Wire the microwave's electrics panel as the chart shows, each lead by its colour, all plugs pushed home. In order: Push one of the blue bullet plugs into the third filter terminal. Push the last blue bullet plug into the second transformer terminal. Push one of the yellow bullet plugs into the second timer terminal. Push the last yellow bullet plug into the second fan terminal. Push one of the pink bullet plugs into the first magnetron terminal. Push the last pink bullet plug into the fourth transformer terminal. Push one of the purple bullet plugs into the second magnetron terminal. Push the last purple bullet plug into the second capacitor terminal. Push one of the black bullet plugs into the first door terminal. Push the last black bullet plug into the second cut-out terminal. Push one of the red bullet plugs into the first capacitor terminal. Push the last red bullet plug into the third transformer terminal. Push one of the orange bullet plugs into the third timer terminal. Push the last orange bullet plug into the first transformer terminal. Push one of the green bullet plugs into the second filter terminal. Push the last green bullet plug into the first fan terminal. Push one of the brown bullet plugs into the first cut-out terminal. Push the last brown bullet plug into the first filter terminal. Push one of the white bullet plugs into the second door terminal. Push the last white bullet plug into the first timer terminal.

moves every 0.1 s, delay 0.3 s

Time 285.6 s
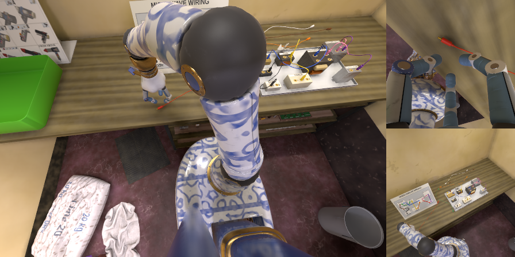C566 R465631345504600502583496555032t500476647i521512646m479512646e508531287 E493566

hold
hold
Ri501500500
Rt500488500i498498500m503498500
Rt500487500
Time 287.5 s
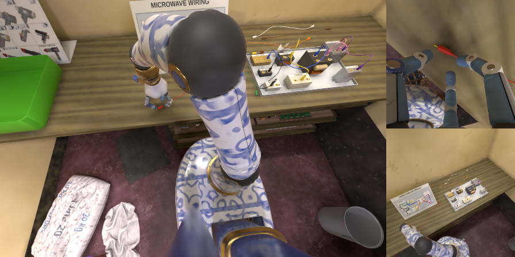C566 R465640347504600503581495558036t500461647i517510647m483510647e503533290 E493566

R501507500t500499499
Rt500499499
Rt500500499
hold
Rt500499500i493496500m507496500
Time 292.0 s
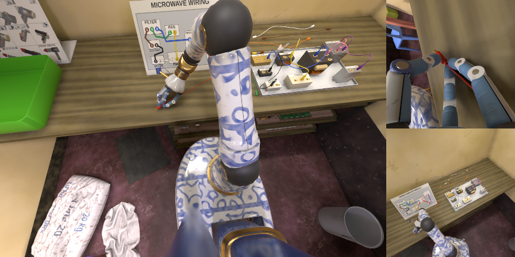C566 R465647349445571456555570545009t500475647i505501649m494501649e514545321 E493566

Rt500505500
Rt500503499i492497496m509497496
Rt500506497i487494492m513494492
Rt500506497i487494493
Rm513495493
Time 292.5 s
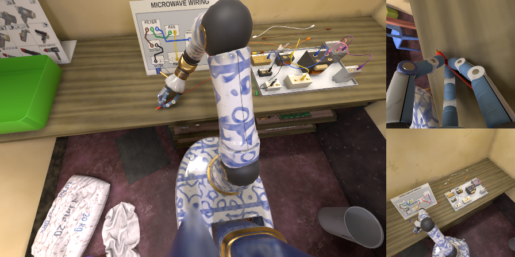C566 R465647349445571456555570545004t500481647i505501649m494502649e514545321 E493566

Rt500504499i487496493m514495493
Rt500505498i486495492m515495492
Rt500503499i488497493m513496493
hold
R500498500
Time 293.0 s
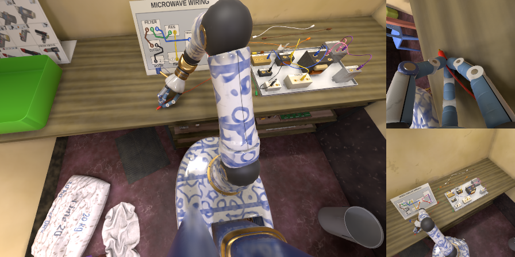C566 R465647349445571456555570545002t500484646i505499648m494500649e514545321 E493566

R500489500
R501478500
R501463500503501500500
R500451500505502499500
R499442499509503498500
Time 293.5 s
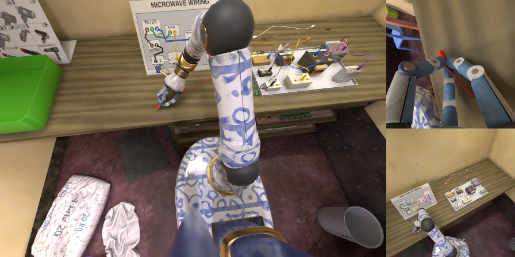C566 R465644349445571456555570545002t500484646i505499648m495500649e515544320 E493566

R499439498513503497500
R500438498515504496500
R500437498516504496500
R500437499516504496500
R500438498516505497500
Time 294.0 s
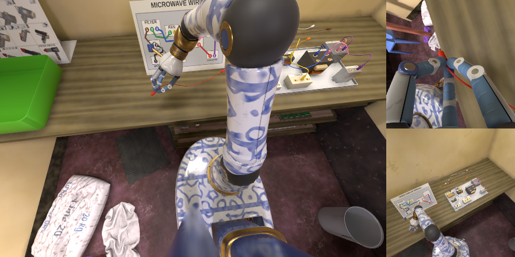C566 R465616349446579470560561553002t500484646i505499648m495500649e521532301 E493566

R499438498516505497500
R499438498516504497500
R499438499516504497500
R500438499516505497500
R499439498516505497500
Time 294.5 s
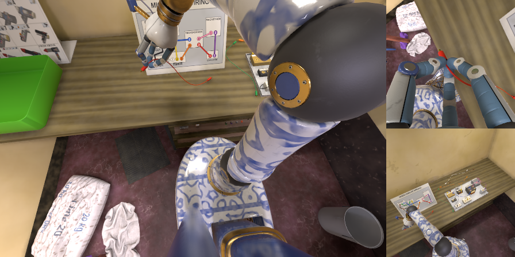C566 R465583349450587500568539562002t500484646i505499648m495500649e530526277 E493566

R499439498516504497500
R501439499516504497500
R505441499515505497500
R520451500513505495500
R537462502510504492500
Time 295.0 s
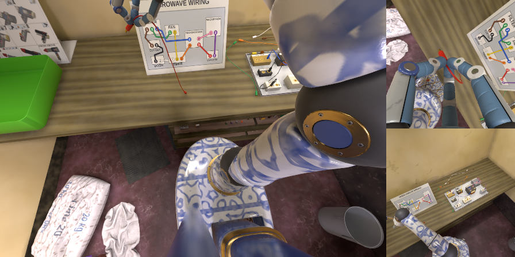C566 R466550349456585530575516564002t500484646i505499648m495500649e535525267 E493566

R551477504505503490500
R558490505502503490500
R561496504500503490500
R562496503500503489500
R561497504499503489500e507500498
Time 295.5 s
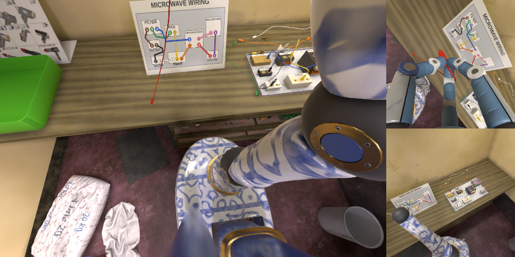C566 R483530350469583547580496560002t500484646i505499648m495500649e536525265 E493566

R562498505499503489500
R561498505500503489500
R561497505500503489500
R562497504500504489500
R562498505500504489500
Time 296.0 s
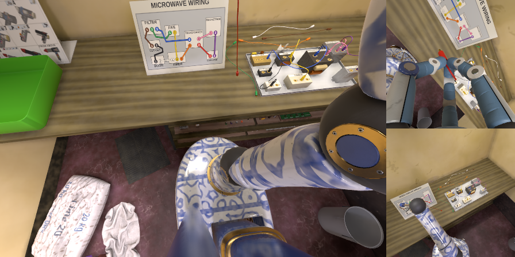C566 R515528352487586549581481556002t500484646i505499648m495500649e539526262 E493566

R561497504500503488500
R561497505500503488500
R562497505500503489500
R563498505500503489500
R562498505500503489500
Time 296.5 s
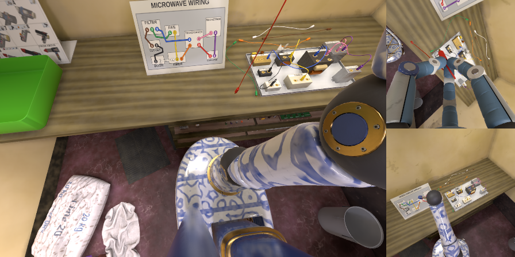C566 R548526354506587550579466551002t500484646i505499648m495500649e540526263 E493566

R561498505500503489500
R562497505500503489500
R562497505501503489500
R562498506501503489500
R563498505501503489500
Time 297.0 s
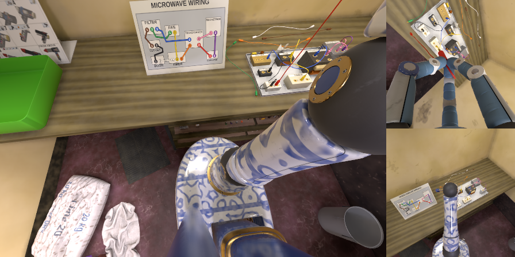C566 R581524356524584549574451546002t500484646i505499648m495500649e539525270 E493566

R564498506501504489500
R564498505501504489500
R564497505501503489500
R563498505501503489500
R560498504501503489500
